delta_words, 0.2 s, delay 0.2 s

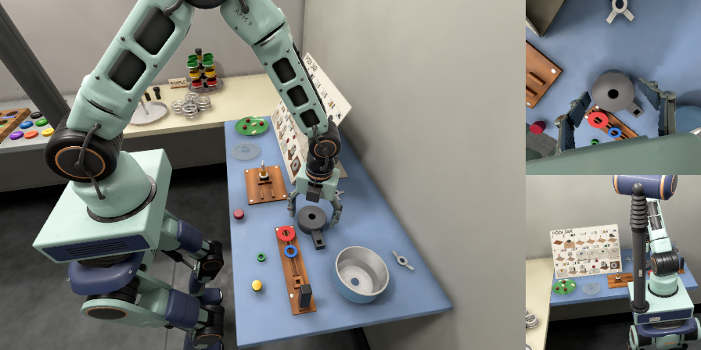R 113 604 429, 0 100 0, 93 0 -37, 104. Base. Camera 1435, -4 70 71, 100 5 0

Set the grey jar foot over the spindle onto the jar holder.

R right 0 close 29 B500500500
